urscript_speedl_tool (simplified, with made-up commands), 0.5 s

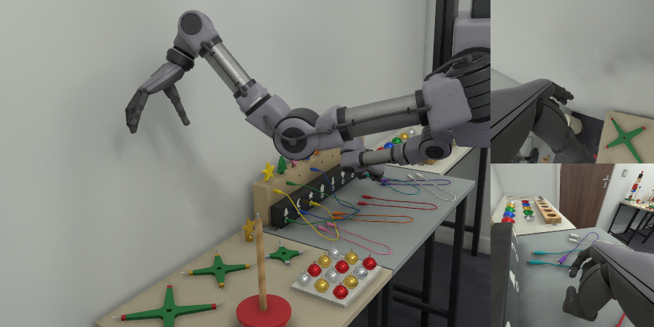R 419 763 1885, -8 89 44, 99 2 15, 6, tips 16 31 108, 22 61 109, 5 43 74, -11 40 66, -27 38 60. L -213 309 1165, 3 99 -10, 98 -1 19, 96, tips 15 12 123, 26 -105 124, 5 -106 125, -16 -106 122, -40 -102 103. Base. Camera 806, -2 34 94, 100 6 0

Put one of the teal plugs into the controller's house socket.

right: speedl(in_tool([0.000, 0.000, 0.000, 0.00, 0.00, 0.00]), a=5)
right: rq_move(238)
right: set_thumb([0.000, 0.000, 0.000])
right: set_index([0.000, 0.000, 0.000])
right: set_middle([0.000, 0.000, 0.000])
right: set_ring([0.000, 0.000, 0.000])
right: set_little([0.000, 0.000, 0.000])
left: speedl(in_tool([0.000, 0.000, 0.000, 0.00, 0.00, 0.00]), a=5)
left: rq_move(0)
left: set_thumb([0.000, 0.000, 0.000])
left: set_index([0.000, 0.000, 0.000])
left: set_middle([0.000, 0.000, 0.000])
left: set_ring([0.000, 0.000, 0.000])
left: set_little([0.000, 0.000, 0.000])
set_base([-0.057, -0.177, 0.007])
